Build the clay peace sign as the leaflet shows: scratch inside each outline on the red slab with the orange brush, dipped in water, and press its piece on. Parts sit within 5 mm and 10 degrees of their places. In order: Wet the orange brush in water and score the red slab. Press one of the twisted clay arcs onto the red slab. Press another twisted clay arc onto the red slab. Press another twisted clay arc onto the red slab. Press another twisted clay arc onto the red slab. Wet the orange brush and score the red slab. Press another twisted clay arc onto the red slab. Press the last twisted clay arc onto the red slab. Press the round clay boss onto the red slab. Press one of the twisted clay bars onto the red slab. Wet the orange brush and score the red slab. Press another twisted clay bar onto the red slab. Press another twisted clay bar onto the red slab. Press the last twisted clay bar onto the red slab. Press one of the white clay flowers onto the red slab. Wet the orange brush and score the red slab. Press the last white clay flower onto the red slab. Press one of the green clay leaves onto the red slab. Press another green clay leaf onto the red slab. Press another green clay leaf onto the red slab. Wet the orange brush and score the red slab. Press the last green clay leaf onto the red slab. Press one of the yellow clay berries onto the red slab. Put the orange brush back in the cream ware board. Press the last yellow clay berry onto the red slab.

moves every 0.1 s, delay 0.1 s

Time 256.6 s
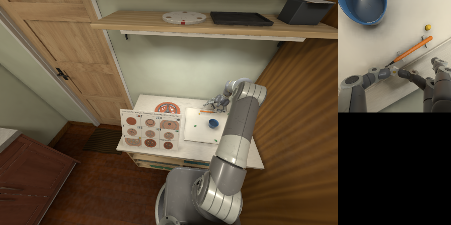C551 R601699421491599508424489564016t500478658i530601674m500518661r470600674e575578337

R443500504499484499500
R444500504499484499500
R444501504499484500500
R444501504499485500500
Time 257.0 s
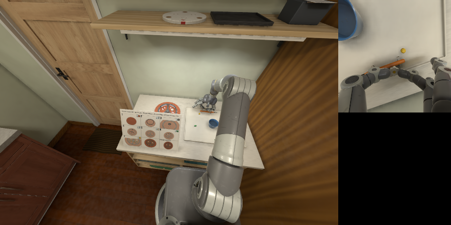C551 R576699423492600504411491544016t500478658i530600674m500518661r470600674e564575339

R444500504500485500500
R444500503500484499500
R444500503500484499500
R443501504500485500500
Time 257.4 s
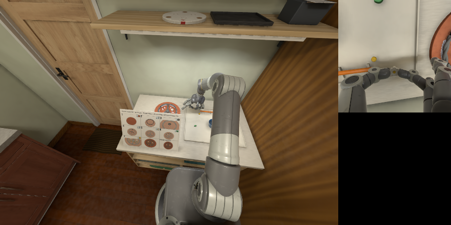C551 R551699424492600502403492521016t500478658i530600674m500518661r470600674e553574342

R444501504500485500500
R444501504500484499500
R444500504500484499500
R444500504500484499500
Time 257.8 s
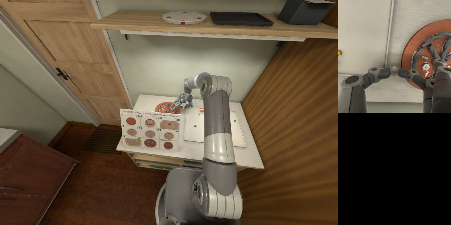C551 R526699426493600500400493497016t500478658i530600674m500518661r470600674e542577344

R445500504500485499500
R444501504500485500500
R444501504501485500500
R450501503501486499500
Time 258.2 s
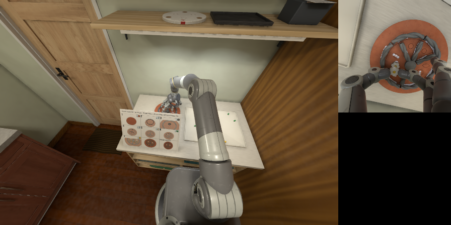C551 R501699428494600498404494473016t500478658i530600674m500518661r470600674e529584346

R458500502500488499500
R471500502500492500500
R483500501501495501500
R493500501
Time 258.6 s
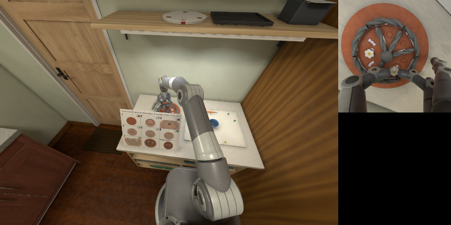C551 R485700429496600498409495459016t500478658i530600674m500518661r470600674e522589347

R498500500
R500500500500500500500
hold
hold
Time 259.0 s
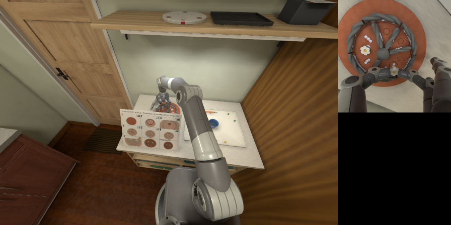C551 R484700429495600498410495457016t500478658i530600674m500518661r470600674e521590347

hold
hold
R501504500
R501509499
R500511499
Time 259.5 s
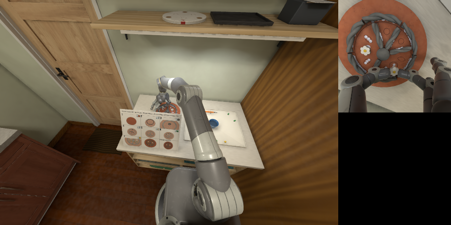C551 R484702429495600498410495457016t500478658i530600674m500518661r470600674e521591348

R500510500
R500506500
R500503500t500502499m500495497
Rt500501500m500498499
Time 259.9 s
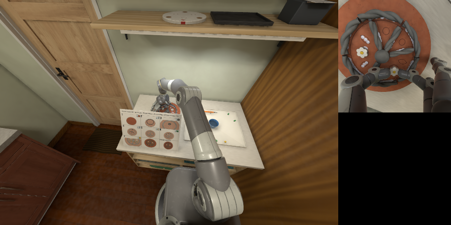C551 R484705429495600498410495457016t500478658i530600674m500518661r470600674e521592348

Rt500499500m500501500
Rt500498500m500503500
Rt500496500m500504500
Rt500498500i500510494m500504500r500510494
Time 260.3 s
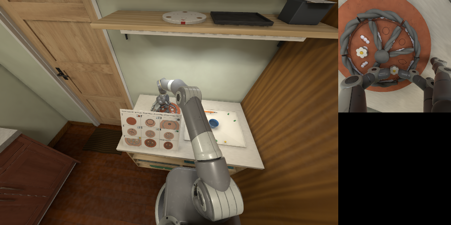C551 R484705429495600498410495457020t500476658i530600674m500520661r470600674e521592348

Ri500516490r500516490
Ri500516489r500518488
Ri500514489m500500499r500515489
Ri500510492r500510492
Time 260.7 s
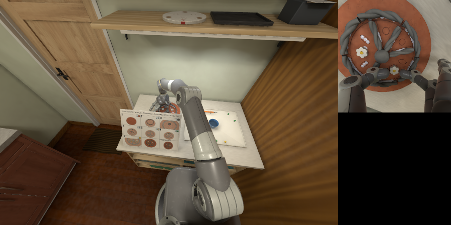C551 R484705429495600498410495457023t500475658i530616664m500522661r470617663e521592348

Ri500508494r500507495
Rr500504497
hold
R500499500
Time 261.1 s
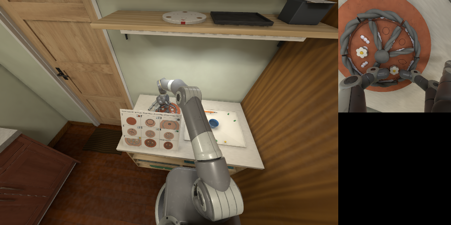C551 R484705429495600498410495457023t500475658i530625657m500521660r470624657e521592348

R500495500
R499490499t500496500m500505500
R494488497499500501500t500488500m500513500
R488489495498500502500t500485507i500500499m500521513
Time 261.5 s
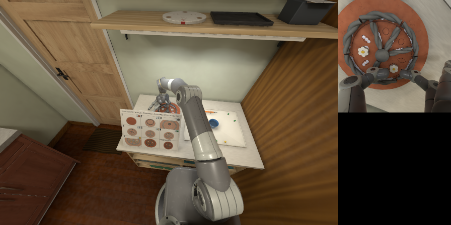C551 R483701429494600498410494457030t500472658i530624657m500526660r470624657e521590348

R486490494498500503500t500481515m500516515
R485491493499500503500t500485515i500501499
R486492493499500503500i500505496m500505506
R486493493498500503500i500505496
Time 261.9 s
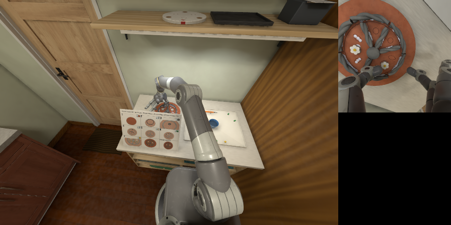C551 R476697426490599496410489458066t500453673i530622659m500543675r470624657e520588347

R490498495498500503500t500499502i500503497m500503502
R494503497
R498507499
R499507500t500501499i500503498
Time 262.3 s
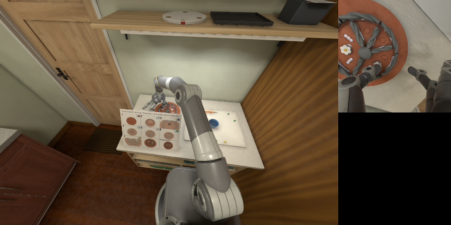C551 R473698424488599494410486458071t500452675i530622659m500546677r470624657e520589347

R500505500
Ri500502498
hold
hold
hold
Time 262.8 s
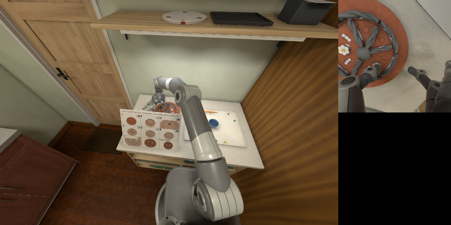C551 R473699424488599494410487458070t500453674i530625657m500546677r470624657e520590347

R500495499
R502490499500501500500t500503495m500496494
R509491496500505500500t500508489m500488483
R517495491500511500500t500511484m500488484
R529498485500518500500t500511487m500490489
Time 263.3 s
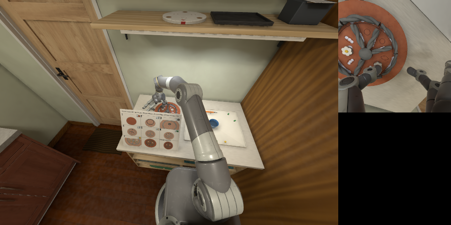C551 R476696423488599495408487463056t500458668i530625657m500537667r470624657e523583345

R539499480500524499500t500508492m500490497e517463485
R548500476500529499500m500488500e516462482
R551501474500532499500t500503500m500488500e516464481
R554502473499533498500t500503501m500494499
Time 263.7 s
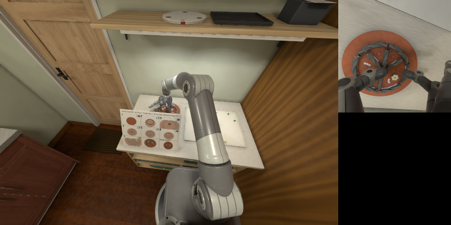C551 R494696414488599501401488501033t500468656i530625657m500525661r470624657e530567338

R553501473499533498500t500505501m500496499
R553501473499533498500t500507501
R552501473499533498500t500505500m500499500
R553502474498533498500t500505500
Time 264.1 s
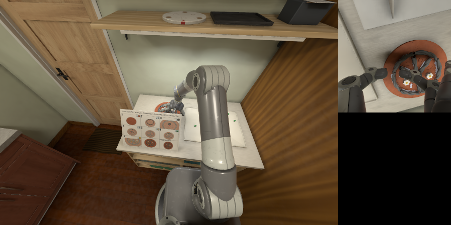C551 R517697402492599505414490551023t500473658i530625657m500519660r470624657e535556330

R553502474498533499500t500504500
R552501474498532499500t500500499m500499500
R551501474498532498500t500503498i500496503m500493497r500496503
R545501478498528499500t500501499i500499500m500498499r500500499
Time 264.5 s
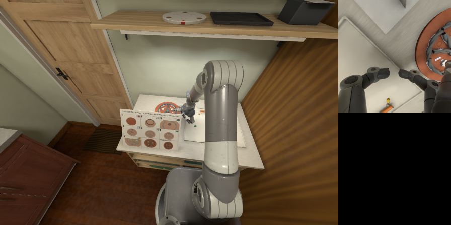C551 R541697390496600506450492586019t500476658i530625657m500519660r470624657e539550324

R536502482498522499500t500505498i500496504m500494497r500496503
R525501488499515499500t500502501i500503498m500504502r500503498
R514500492499509499500t500501501
R507500496499504499500
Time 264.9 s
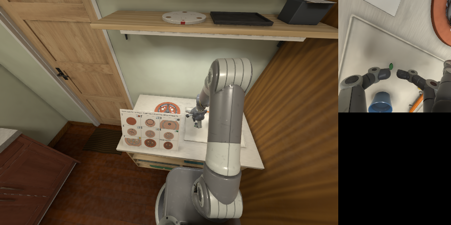C551 R555698383498600506479494598013t500479657i530623658m500516658r470623658e542549323

hold
R500500500500500500500
hold
R500500500
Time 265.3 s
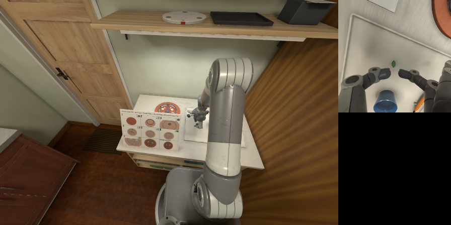C551 R556698383499600505481495598017t500479658i530624657m500519660r470625657e542549323

hold
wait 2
R500506500500501500500
R500512500500503500500
R500518501500503500500
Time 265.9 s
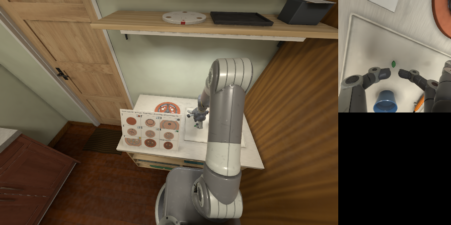C551 R556700383499600505482495598017t500479658i530624657m500519660r470625657e542550325

R501521501500502500500
R501517500
R500509500
hold
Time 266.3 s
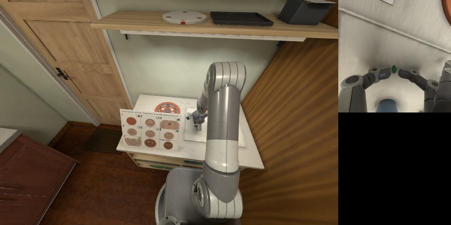C551 R556707383499600505485495599017t500479658i530624657m500519660r470625657e543555328

R500500500
hold
Rt500504500m500496500
Rt500505500m500495500
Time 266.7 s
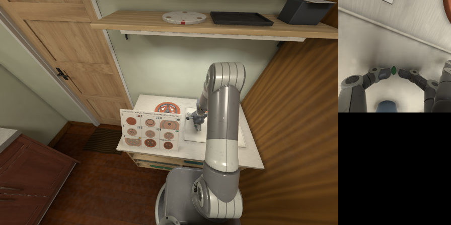C551 R556708383499600505485495599017t500479658i530624657m500519660r470625657e543555329

Rm500495500
Rt500504500m500495500
Rt500503500m500495500
Rt500503500m500495500
